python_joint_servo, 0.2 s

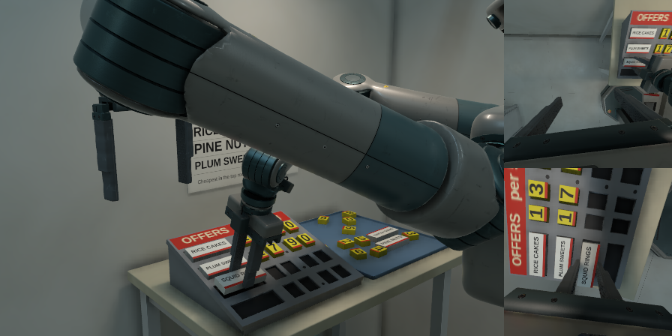R joints 104 -9 -108 94 -95 76 -158, 551 167 82, 30 -4 -95, -94 15 -31, 39. L joints 145 60 -125 105 118 -98 39, 500 418 335, 0 0 -100, 0 -100 0, 128. Torso joints 625. Base. Camera -121 850 510, 67 -72 -20, -73 -68 -2
right.servo_j([1.809, -0.149, -1.879, 1.634, -1.656, 1.319, -2.753])
right.gripper.move(0.039)
left.servo_j([2.539, 1.054, -2.184, 1.834, 2.054, -1.716, 0.673])
left.gripper.move(0.128)
torso.move(0.625)
base.move(0.000, 0.000, 0.000)

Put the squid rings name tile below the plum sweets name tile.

right.servo_j([1.809, -0.154, -1.884, 1.630, -1.658, 1.323, -2.753])
right.gripper.move(0.033)
